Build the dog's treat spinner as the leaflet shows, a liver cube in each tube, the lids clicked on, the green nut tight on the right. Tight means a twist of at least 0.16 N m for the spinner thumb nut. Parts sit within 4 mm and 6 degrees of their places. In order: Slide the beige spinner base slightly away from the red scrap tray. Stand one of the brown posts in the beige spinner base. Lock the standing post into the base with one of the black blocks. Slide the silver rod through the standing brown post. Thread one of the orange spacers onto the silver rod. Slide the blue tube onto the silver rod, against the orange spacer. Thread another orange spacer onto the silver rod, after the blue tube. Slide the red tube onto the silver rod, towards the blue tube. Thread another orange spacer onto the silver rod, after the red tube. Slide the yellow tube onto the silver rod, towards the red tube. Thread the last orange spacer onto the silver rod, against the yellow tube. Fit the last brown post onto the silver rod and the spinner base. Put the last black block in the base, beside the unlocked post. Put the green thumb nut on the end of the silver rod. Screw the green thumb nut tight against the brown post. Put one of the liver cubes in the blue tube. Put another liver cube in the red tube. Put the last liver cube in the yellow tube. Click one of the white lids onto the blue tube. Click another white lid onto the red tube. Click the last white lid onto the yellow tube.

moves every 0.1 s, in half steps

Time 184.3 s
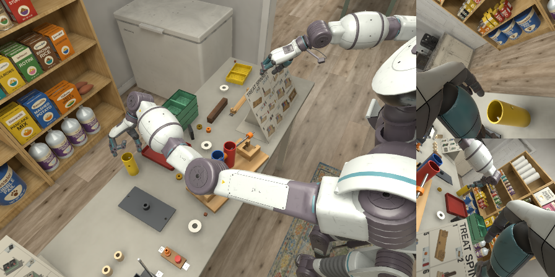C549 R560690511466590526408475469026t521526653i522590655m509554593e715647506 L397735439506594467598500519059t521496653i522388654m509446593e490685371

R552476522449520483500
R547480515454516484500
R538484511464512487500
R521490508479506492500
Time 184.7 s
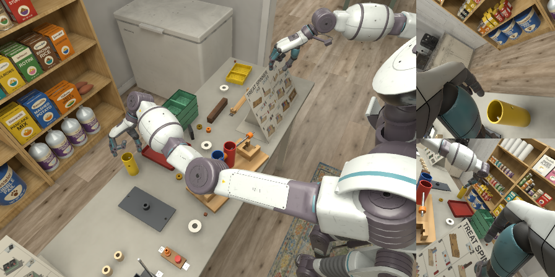C549 R571686513478598499403478487026t521526653i522590655m509554593e719647503 L396734439506594467598500519059t521496653i522388654m509446593e491685371

R507496503491502496500
R500500500
hold
hold
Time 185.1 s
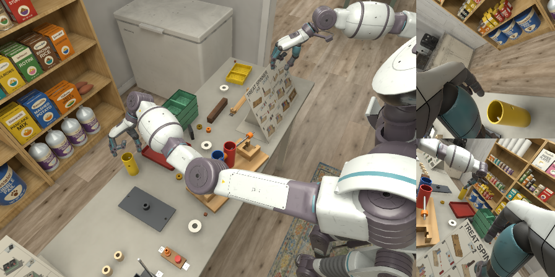C549 R572686513480598495403479489026t521526653i522590655m509554593e719647503 L396735439506594467598500519059t521496653i522388654m509446593e491685371

hold
R500502500
L501498502
R500502500
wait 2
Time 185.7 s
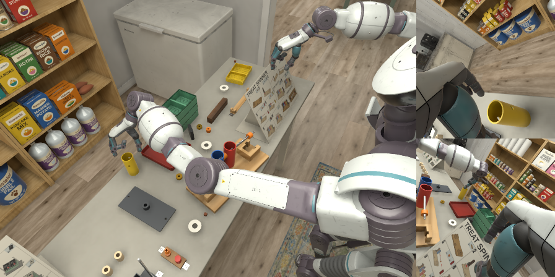C549 R572686513480598495403479489026t521526653i522590655m509554593e719647503 L396734439506594467598500519059t521496653i522388654m509446593e491685371

L494516499i499502500
L489534498t500496500i499505500
L489546498i500506500
L492546498t500496500i500506500
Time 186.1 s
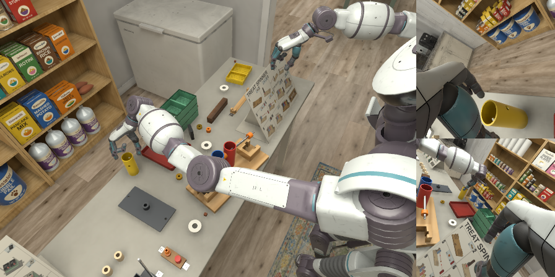C549 R572686513480598495403479489026t521526653i522590655m509554593e719647503 L395741439507594467598500519053t521493653i521393654m509446593e492685373

L496544498t500496500i500506500
L499538498t500496500i500506500
L500520500t500496500i500505500
L500506500t500496500i500505500
